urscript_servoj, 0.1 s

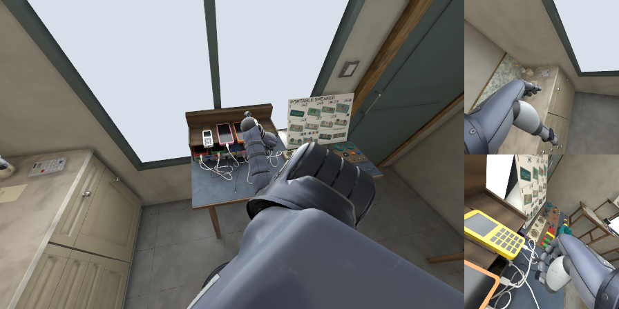R joints 9 14 42 93 -36 -102 80, 305 -623 137, 3 -9 -100, -67 -74 4, 0, tips 18 37 105, 19 54 108, 6 45 63, -10 43 56, -22 42 51. L joints 84 15 -50 88 45 -108 51, 608 60 520, 0 0 -100, -100 0 0, 96, tips 15 12 123, 21 -106 124, 4 -106 125, -13 -107 122, -28 -104 102. Torso joints 909. Base. Head -53 50. Camera 97 -61 756, 39 -51 -76, -79 -61 0
servoj([0.1643, 0.2455, 0.7289, 1.6319, -0.6316, -1.7731, 1.4039]) # right
rq_move(255) # right
set_thumb([0.018, 0.037, 0.105]) # right
set_index([0.019, 0.054, 0.108]) # right
set_middle([0.006, 0.045, 0.063]) # right
set_ring([-0.010, 0.043, 0.056]) # right
set_little([-0.022, 0.042, 0.051]) # right
servoj([1.4664, 0.2668, -0.8797, 1.5405, 0.7936, -1.8838, 0.8830]) # left
rq_move(0) # left
set_thumb([0.015, 0.012, 0.123]) # left
set_index([0.021, -0.106, 0.124]) # left
set_middle([0.004, -0.106, 0.125]) # left
set_ring([-0.013, -0.107, 0.122]) # left
set_little([-0.028, -0.104, 0.102]) # left
set_torso([0.909])
set_base([0.000, 0.000, 0.0000])
set_head([-0.9172, 0.8679])

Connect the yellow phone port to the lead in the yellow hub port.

servoj([0.1802, 0.2560, 0.7254, 1.6066, -0.6356, -1.7693, 1.4114]) # right
rq_move(254) # right
set_thumb([0.020, 0.052, 0.096]) # right
set_index([0.022, 0.039, 0.097]) # right
set_little([-0.021, 0.041, 0.052]) # right
set_base([0.000, 0.000, -0.0001])
